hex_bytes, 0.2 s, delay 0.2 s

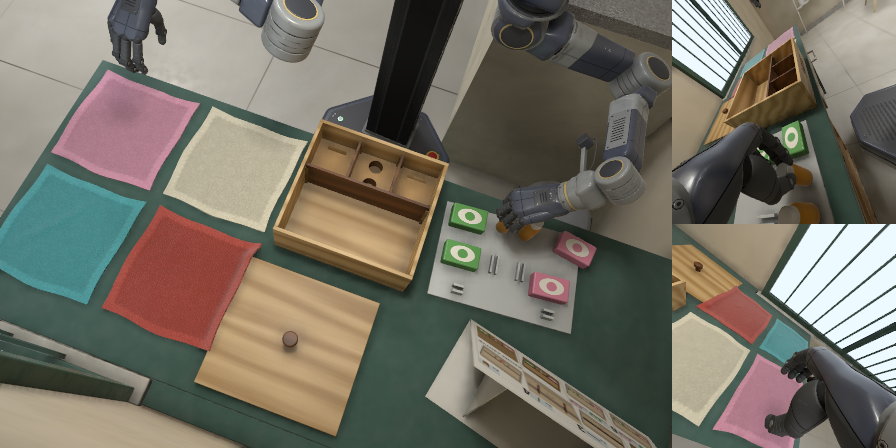R -309 887 694, 0 100 0, -40 0 -91, 62, tips 15 8 125, 21 85 125, 4 86 125, -12 86 122, -28 89 109. L 454 1042 434, 0 100 1, 100 0 0, 12, tips 15 -31 123, 21 -55 125, 4 -61 125, -13 -53 121, -27 -55 109. Base. Camera 1130, 6 93 36, 100 -7 0

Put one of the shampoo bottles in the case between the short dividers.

80080080080080080058D8008008008008008008008008008008008008008008007FF7FD76D800800800FFF8007F17F9800800800800800800800800800800800800800800800
